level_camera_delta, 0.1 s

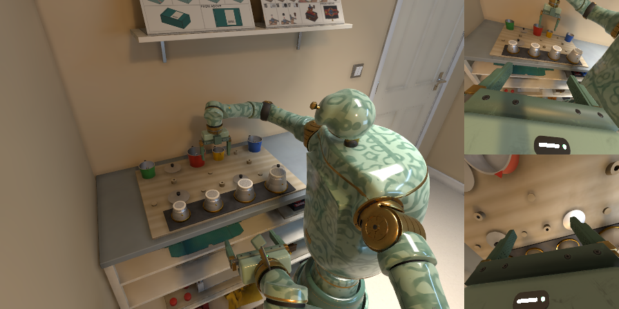R -72 636 1007, 1 100 -1, 94 0 34, 108. L 49 547 454, -24 32 92, 97 -2 26, 110. Base. Camera 1637, 0 53 85, 100 0 0

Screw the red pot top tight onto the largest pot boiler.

R464504540501512501500 L500500500 B500500500
